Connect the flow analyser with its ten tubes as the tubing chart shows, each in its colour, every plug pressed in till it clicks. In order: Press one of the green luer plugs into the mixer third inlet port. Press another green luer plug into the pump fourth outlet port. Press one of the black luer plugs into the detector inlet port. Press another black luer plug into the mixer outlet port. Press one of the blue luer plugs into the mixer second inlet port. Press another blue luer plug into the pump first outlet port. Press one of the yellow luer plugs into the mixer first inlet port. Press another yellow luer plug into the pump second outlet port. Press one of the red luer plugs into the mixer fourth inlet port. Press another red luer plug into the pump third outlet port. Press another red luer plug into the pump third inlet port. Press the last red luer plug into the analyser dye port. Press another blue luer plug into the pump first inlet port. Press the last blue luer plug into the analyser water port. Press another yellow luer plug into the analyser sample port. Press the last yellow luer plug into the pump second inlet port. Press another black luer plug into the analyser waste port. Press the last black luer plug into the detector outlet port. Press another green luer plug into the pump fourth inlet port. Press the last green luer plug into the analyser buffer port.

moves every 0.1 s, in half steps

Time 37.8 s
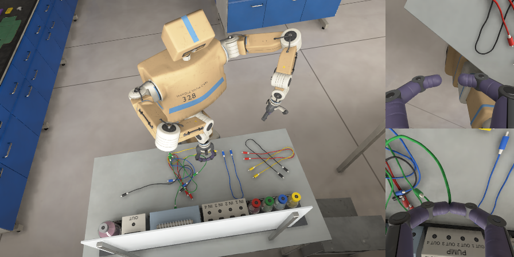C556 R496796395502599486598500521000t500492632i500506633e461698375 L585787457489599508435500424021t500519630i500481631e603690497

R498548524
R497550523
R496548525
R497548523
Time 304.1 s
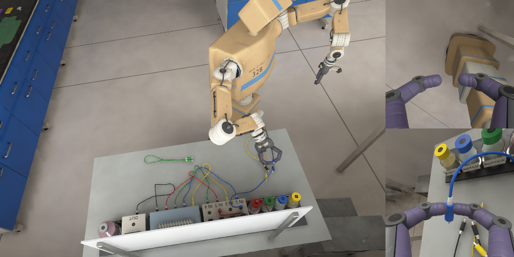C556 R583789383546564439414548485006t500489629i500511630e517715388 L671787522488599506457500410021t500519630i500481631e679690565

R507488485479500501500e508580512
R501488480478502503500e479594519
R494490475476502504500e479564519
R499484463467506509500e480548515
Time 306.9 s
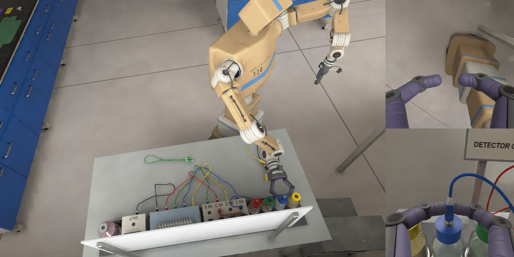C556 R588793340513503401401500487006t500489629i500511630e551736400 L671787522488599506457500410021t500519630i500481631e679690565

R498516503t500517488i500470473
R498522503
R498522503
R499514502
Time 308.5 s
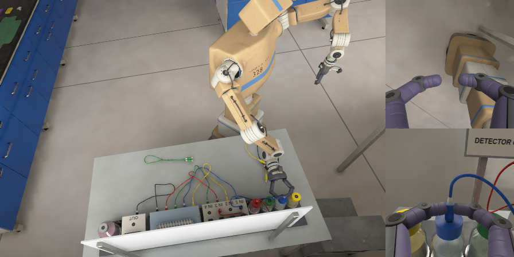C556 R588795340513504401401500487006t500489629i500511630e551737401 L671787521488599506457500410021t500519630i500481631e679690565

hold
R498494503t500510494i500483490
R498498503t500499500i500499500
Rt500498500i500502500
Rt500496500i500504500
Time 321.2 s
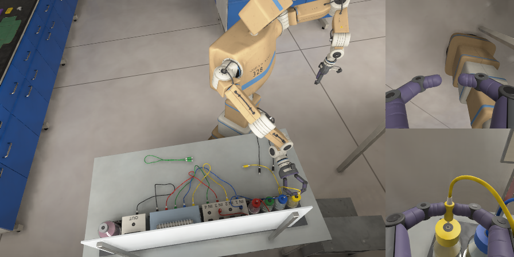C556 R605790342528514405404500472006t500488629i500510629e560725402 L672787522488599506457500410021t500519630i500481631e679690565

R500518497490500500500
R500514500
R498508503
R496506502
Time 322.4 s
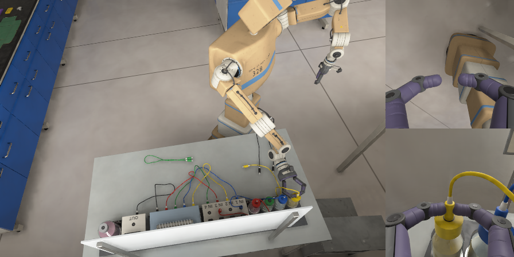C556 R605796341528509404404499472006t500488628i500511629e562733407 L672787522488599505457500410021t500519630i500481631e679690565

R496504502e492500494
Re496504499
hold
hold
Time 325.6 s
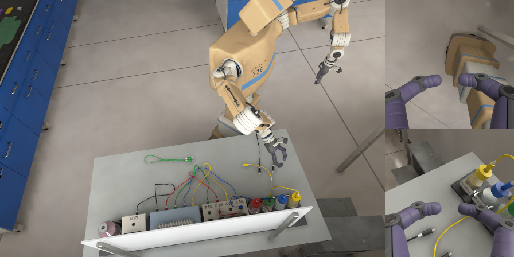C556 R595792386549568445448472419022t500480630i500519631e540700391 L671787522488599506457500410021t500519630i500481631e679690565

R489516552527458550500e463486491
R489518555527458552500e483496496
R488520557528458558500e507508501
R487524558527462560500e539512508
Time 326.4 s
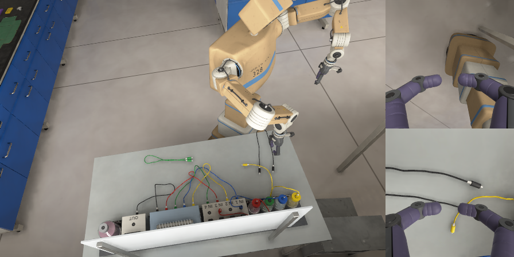C556 R589804413494600494514495401022t500480630i500519631e553700396 L672787522488599506457500410021t500519630i500481631e679690565

R488518547513490523500
R491508524507496511500
hold
R497498500
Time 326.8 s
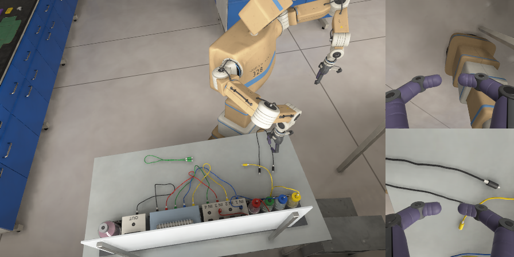C556 R587806418486599498517501401022t500480630i500519631e559703399 L672787522488599506457500410021t500519630i500481631e679690565

hold
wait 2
R498498499
hold
hold
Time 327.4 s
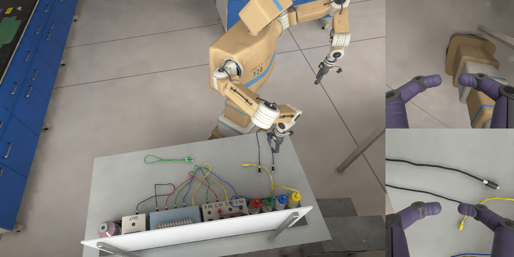C556 R587806417486599498517501401022t500480630i500519631e559703399 L672787522488599506457500410021t500519630i500481631e679690565

R497498500
B498495500
B494484500
B489472500
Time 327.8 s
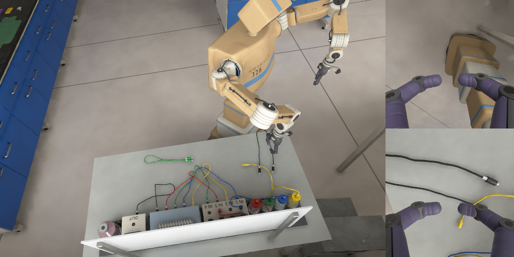C556 R584806415486599498517500401022t500480630i500519631e556703398 L668787520487599505457499410021t500519630i500481631e676690563

B484461500
B481453500
B481451499
B482453499
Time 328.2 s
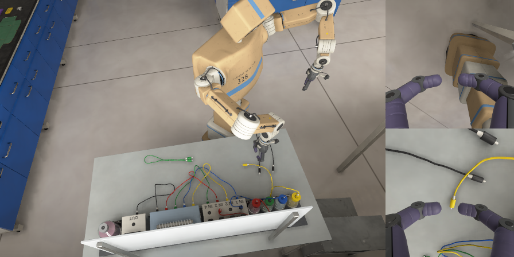C556 R564806404487599498517501401022t500480630i500519631e538703388 L648787509488599506456500410021t500519630i500481631e659690553

R505498504499500502500 B483457500
B486466500
B491478500
hold
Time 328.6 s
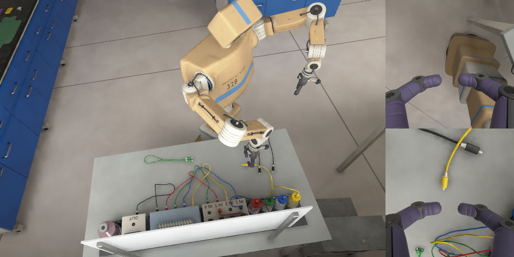C556 R552806397486599498517500401022t500480630i500519631e525703381 L636787502488599506457500410021t500519630i500481631e645690546

hold
R502500504
R496518505500504500500
R493540505500510500500
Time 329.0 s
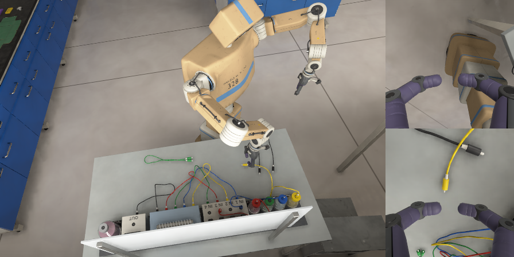C556 R553809398486599498514500401022t500480630i500519631e525705381 L637787503488599506457500410021t500519630i500481631e645690546

R495560509498514499500
R498566512498516499500
R500554510500512500500
R499542507
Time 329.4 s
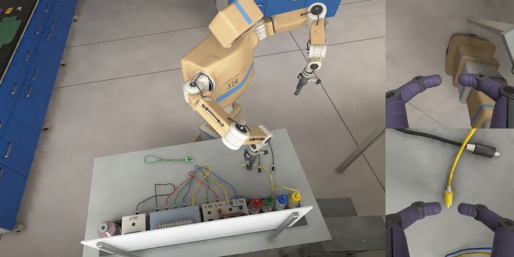C556 R553822400485599499505500400022t500480630i500519631e528715383 L637787502488599506457500410021t500519630i500481631e645690546

R496530505500502497500
R496526505
R496524502
R497520500
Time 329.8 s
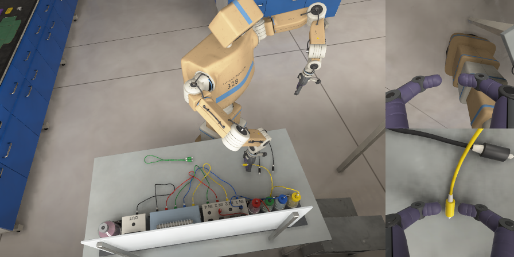C556 R553829401486599499504500400022t500480630i500519631e529720384 L637787502488599506457500410021t500519630i500481631e645690546

R500512500
hold
R497498500
hold
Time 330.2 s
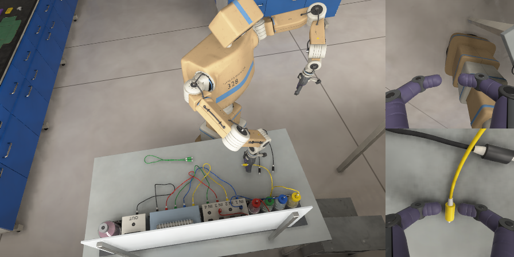C556 R553830401486599499504500400021t500480630i500518631e529721384 L637787503488599506457500410021t500519630i500481631e645690546

Rt500504500i500495500
hold
Rt500504500i500495500
Rt500503500i500495500
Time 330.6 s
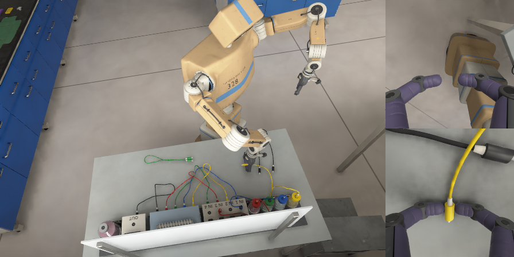C556 R553830401486599499504500400013t500484630i500514630e529721384 L637787502488599506457500410021t500519630i500481631e645690546

Rt500503500i500495500
Rt500500501i500498500
Rt500506496i500489493
Rt500513490i500479484
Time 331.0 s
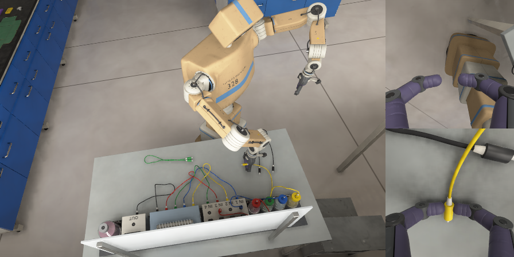C556 R553830401486599499504500400008t500486630i500511630e529721384 L637787502488599506457500410021t500519630i500481631e645690546

Rt500519485i500472476
Rt500518487i500474480
Rt500518488i500473480
hold
hold
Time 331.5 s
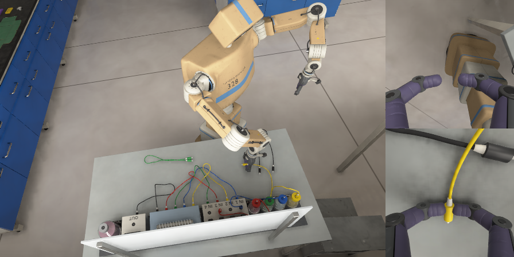C556 R553830401486599499504500400006t500487628i500510629e529721384 L637787502488599506457500410021t500519630i500481631e645690546

hold
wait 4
R497468500
R497436500
R496410502
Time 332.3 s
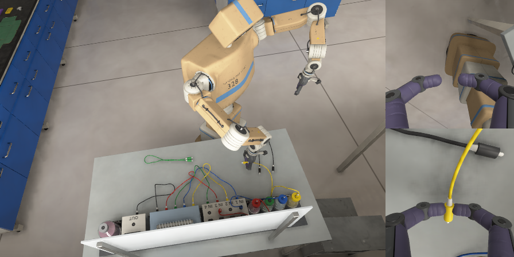C556 R553821401486599499504500400006t500487628i500510629e528716383 L637787502488599506457500410021t500519630i500481631e645690546

R496396502
R497412500
R497436500
R499466502
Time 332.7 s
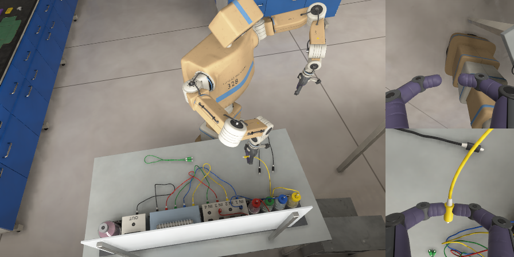C556 R553805401487599499504500400006t500487628i500510629e524704380 L637787503488599506457500410021t500519630i500481631e645690546

hold
hold
R497498500
B499499500
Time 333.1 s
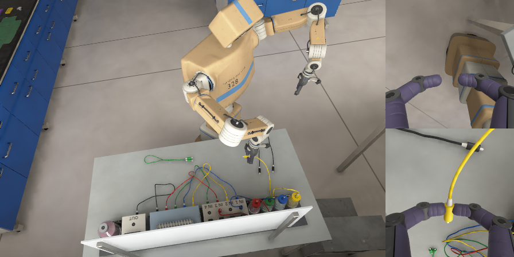C556 R553804401486599499504500400006t500487628i500510629e524703380 L637787502488599506457500410021t500519630i500481631e645690546

B491496500
B477492500
B463488500
R489494504 B455485501
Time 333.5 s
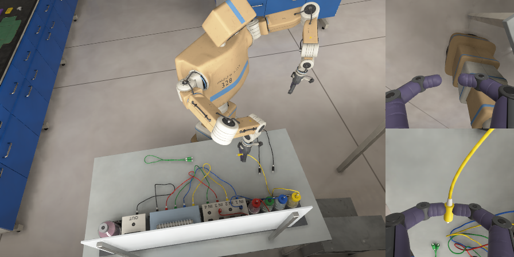C556 R541804405486599499504500400006t500487628i500510629e515703383 L626787507487599506457500410021t500519630i500481631e635690550

B453484501
B458486500
B468490500
B483495500
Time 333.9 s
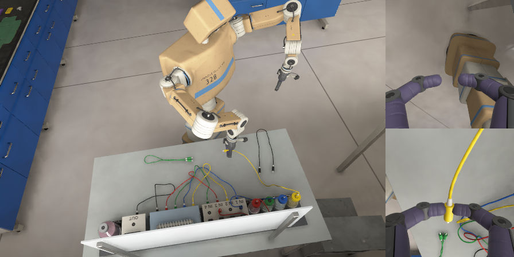C556 R525804411486599499504500400006t500487628i500510629e498703390 L609786513488599506457500410021t500519630i500481631e618690556

hold
hold
hold
hold
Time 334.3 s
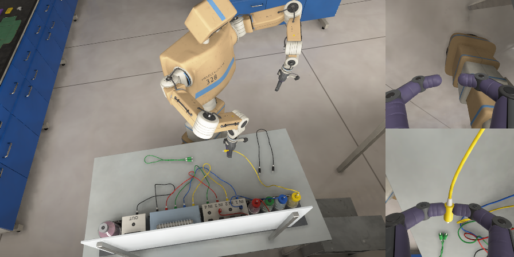C556 R526804411486599499504500400006t500487628i500510629e497703391 L610787513487599506457500410021t500519630i500481631e617690556

hold
hold
hold
hold
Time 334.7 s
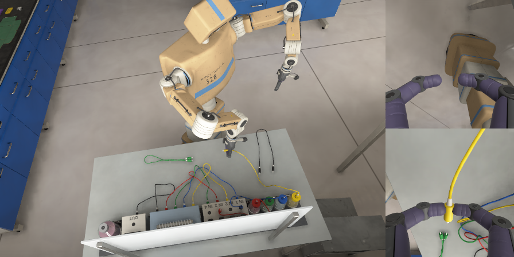C556 R525804411486599499504500400006t500487628i500510629e497703390 L610787513488599506457500410021t500519630i500481631e617690556

hold
hold
hold
R495488478499506492500
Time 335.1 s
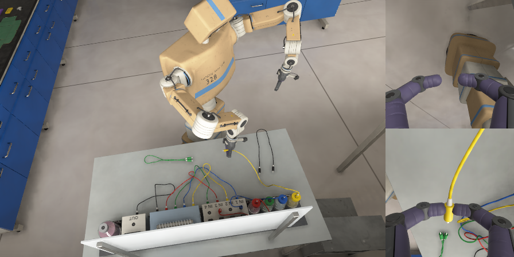C556 R525804411487599499504500400006t500487628i500510629e497703390 L610787513488599506457500410021t500519630i500481631e617690556

R492478453495512481500
R489470427492522468500
R486464412488530457500
R484462405483536451500
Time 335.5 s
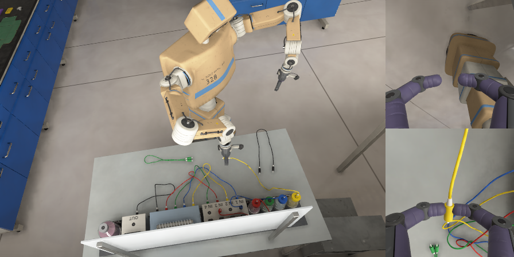C556 R524797394512599492485494401006t500487628i500510629e477700382 L610787513488599506457500410021t500519630i500481631e617690556

R487466410480542448500
R492470414478548447500
R495476419477548448500
R500484426473548453500
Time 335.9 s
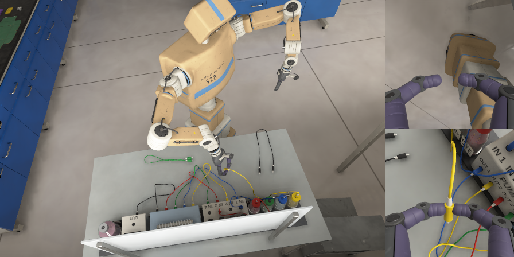C556 R524792374541585468449492414006t500487628i500510629e451704379 L610787513488599506457500410021t500519630i500481631e617690556

R503488436471550456500
R498482442467550458500e489532501
R494476444464552461500
R492472445465554464500
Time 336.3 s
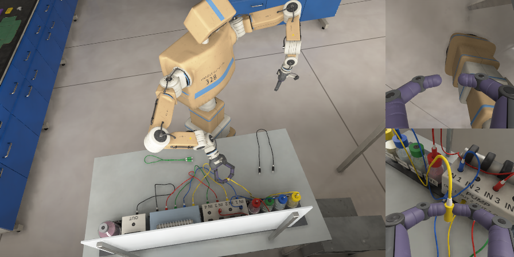C556 R523787359543560433418495443006t500487628i500510629e447711380 L610787513488599506457500410021t500519630i500481631e617690556

R494474444465554467500
R497480436458552472500
R501488429453548478500
R507500424453540485500
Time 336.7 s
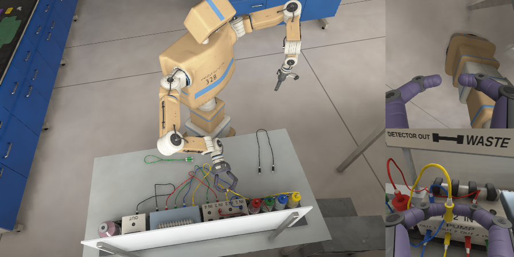C556 R521783343522529407403500477006t500487628i500510629e460719379 L610787513488599506457500410021t500519630i500481631e617690556

R511514425461528492500
R511520438475514496500
R509524451
R507530469
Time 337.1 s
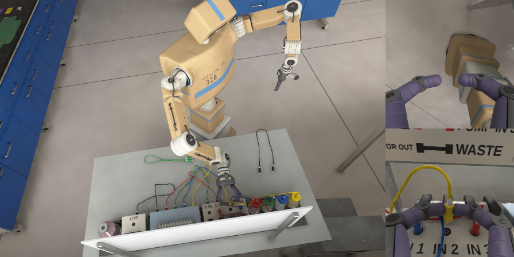C556 R523788329513513402401500487006t500487628i500510629e473726382 L610787513488599506457500410021t500519630i500481631e617690556

R504534488
R504522498
R503506502t500519487i500471478
hold
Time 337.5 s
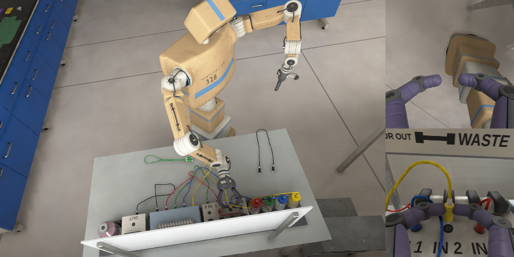C556 R524792328513514402401500487006t500488628i500510629e476729384 L610787513488599506457500410021t500519630i500481631e617690556

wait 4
R500496503
hold
hold
hold
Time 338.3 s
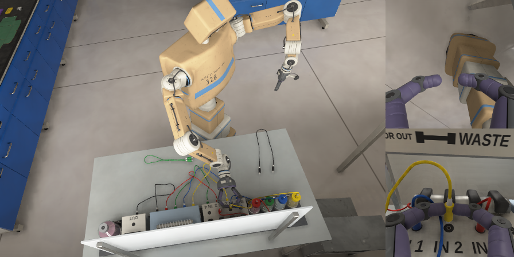C556 R524792328513514402401500487006t500488628i500510629e476729384 L610787513488599506457500410021t500519630i500481631e617690556

R497508500498500503500
R498518499496500505500
R498518499
R499510502
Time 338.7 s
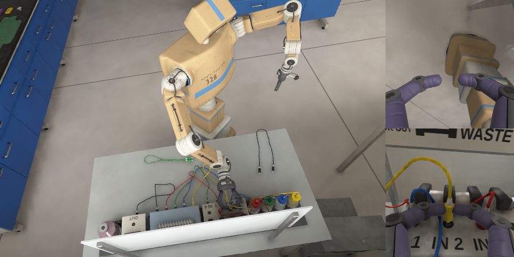C556 R524796328513513402401498487006t500488628i500510629e478731385 L610787513488599506457500410021t500519630i500481631e617690556

R498506503
R499508502
R499512502
R499516502
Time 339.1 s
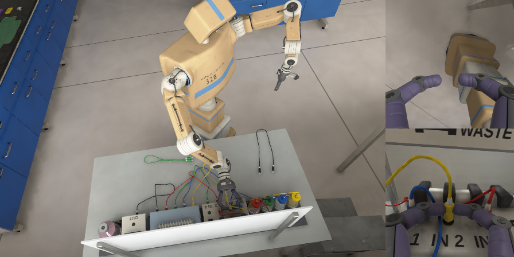C556 R524797328513512402401498487006t500488628i500510629e479733386 L610787513488599505457500410021t500519630i500481631e617690556

R498522503
R498524503
hold
hold
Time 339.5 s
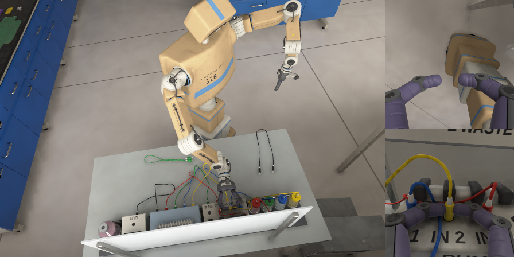C556 R524798328512512401401498487006t500488628i500510629e480734387 L610787513488599505457500410021t500519630i500481631e617690556

R498510503
R498506503
R498504503
hold
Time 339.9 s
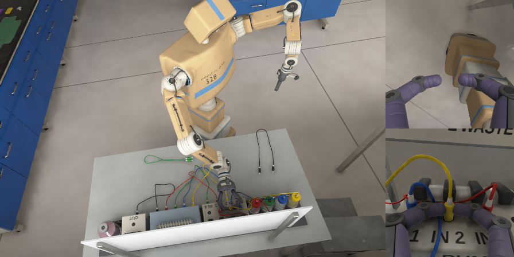C556 R524798328513513402401498487006t500488628i500510629e479734387 L610787513488599506457500410021t500519630i500481631e617690556

hold
R499498502
R499494502
R499492502
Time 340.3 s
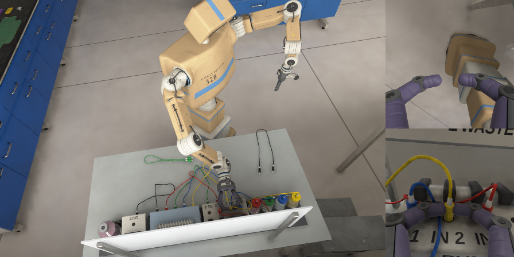C556 R524798328513513402401498487006t500488628i500510629e479733386 L610787513488599506457500410021t500519630i500481631e617690556

hold
hold
hold
R498496503t500519487
R498500503t500514492i500478485
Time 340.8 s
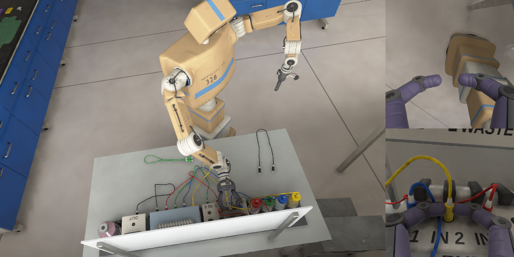C556 R524798328513513402401498487006t500488629i500510629e479733386 L610787513488599506457500410021t500519630i500481631e617690556

Rt500503498i500493496
Rt500496501i500505501
Rt500495501i500507501
Rt500495501i500508501
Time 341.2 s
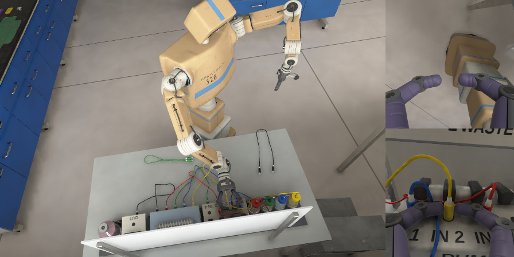C556 R524798328513513402401498487015t500483630i500515630e479733386 L610787513488599506457500410021t500519630i500481631e617690556

hold
Ri500502500
hold
hold
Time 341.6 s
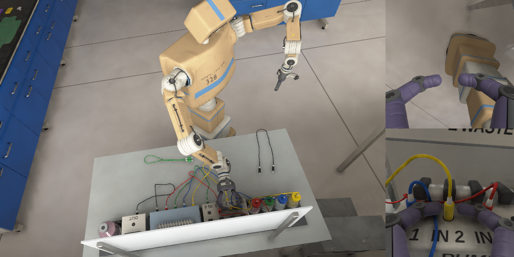C556 R524798328513513402401498487019t500481630i500517630e479734386 L610787513488599506457500410021t500519630i500481631e617690556

R497490523t500497500i500503500
R494484546
R491480557i500502500
R491478559501500498500t500500499
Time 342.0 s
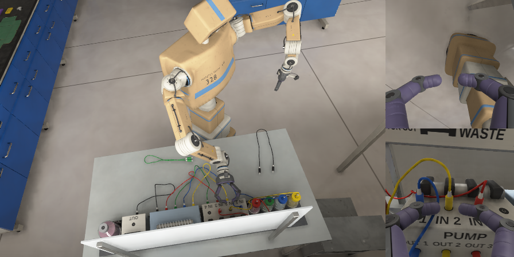C556 R522796338513513402401498486024t500479630i500520630e477732385 L610787513488599506457500410021t500519630i500481631e617690556

R489474568510500487500t500501500i500499500e482486491
R489472575521498473500e471472485
R491476569534496458500e462468483
R500482561542494447500t500501500e450466483
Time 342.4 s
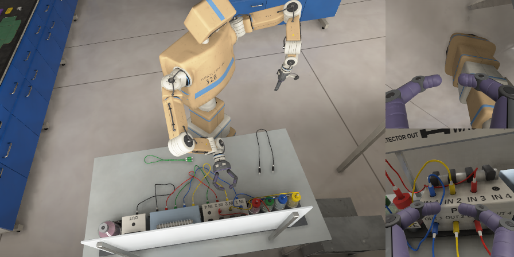C556 R521791353521529407404524486022t500480630i500519630e470727382 L610787513488599506457500410021t500519630i500481631e617690556

R508484560547496441500e454468487
R514486560546498439500e466468491
R519488559545498441500e477470497
R525492556544498448500e495468496
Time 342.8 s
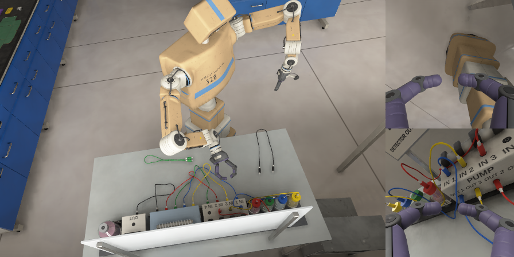C556 R525789366539546420424565500022t500480630i500519630e463720380 L610787513488599506457500410021t500519630i500481631e617690556

R534498550548500456500e498468496
R538504546549500465500e491474498
R533502536544502474500e464512500
R523496523538504482500e449542506
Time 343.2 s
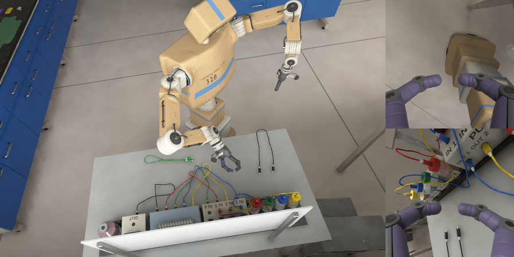C556 R533790375551559437442577526022t500480630i500519630e460717379 L610787513488599506457500410021t500519630i500481631e617690556

R514494511533506488500e465536505
R516490512536508490500e496512502
R520482516546518491500e525492497
R518478522555528492500e539476496
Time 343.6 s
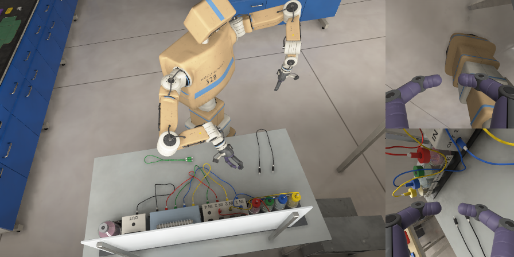C556 R537788378551572453452569554022t500480630i500519630e457720380 L610787513488599506457500410021t500519630i500481631e617690556

R515478535559538496500e554468497
R513480548558544501500e564462500
R513484554553550504500e576450504
R516492551546556506500e584440511
